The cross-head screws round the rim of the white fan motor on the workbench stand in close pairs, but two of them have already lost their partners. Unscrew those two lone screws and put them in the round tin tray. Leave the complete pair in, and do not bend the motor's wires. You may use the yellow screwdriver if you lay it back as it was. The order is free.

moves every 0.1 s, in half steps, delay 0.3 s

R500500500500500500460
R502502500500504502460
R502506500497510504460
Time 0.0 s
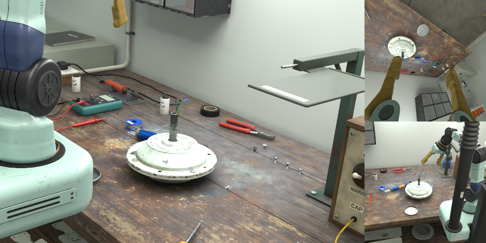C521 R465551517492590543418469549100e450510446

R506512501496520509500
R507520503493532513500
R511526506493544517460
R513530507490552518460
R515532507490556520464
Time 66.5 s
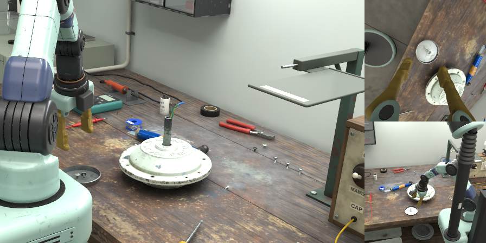C521 R452622532501596528554476580060e450536474

hold
hold
hold
hold
hold
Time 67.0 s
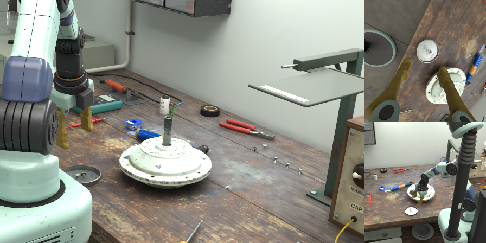C521 R452622532501596527554476581060e450536474

hold
hold
hold
hold
hold
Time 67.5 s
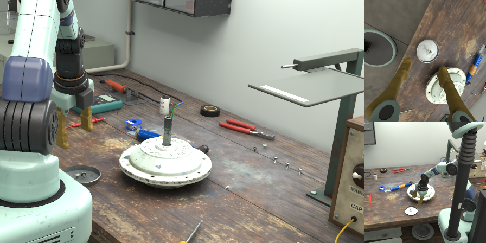C521 R452622532501596527554476581060e450536474

done
